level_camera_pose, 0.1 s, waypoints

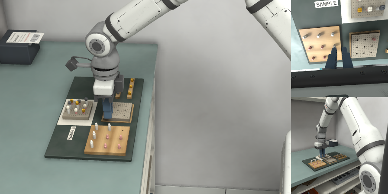R -113 742 964, 0 100 1, 8 -1 100, 12. Base. Camera 815, -1 58 81, 100 2 0
R472686491500600501508499600012 B500500500

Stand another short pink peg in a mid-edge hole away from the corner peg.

R472688479499600500508500600012 B499500500
